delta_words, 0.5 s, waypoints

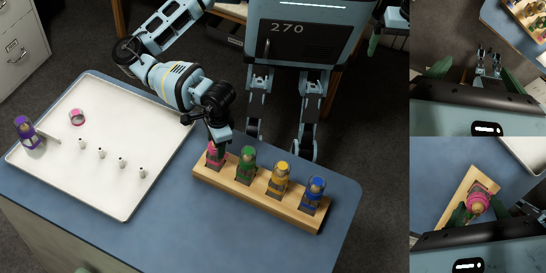R 36 1110 780, -1 100 -1, -34 0 94, 58. L 478 822 862, 0 100 0, -99 0 12, 110. Base. Camera 2019, 0 81 59, 100 0 0

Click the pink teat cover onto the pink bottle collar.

R left 2 up 47 away 1 tipaway 0 open 5 L down 1 tipaway 0 B500500500
